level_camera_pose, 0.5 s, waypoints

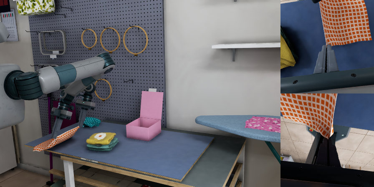R -536 549 1556, -30 89 -35, 84 8 -53, 2. L -419 548 1750, -26 93 -27, -85 -8 52, 1. Base. Camera 657, -1 20 98, 100 4 0
R366637639470589465584508447002 L395637687474593473415492552001 B500500500

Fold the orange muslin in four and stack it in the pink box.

R372638638470589465584508447000 L401638686474593473415492552000
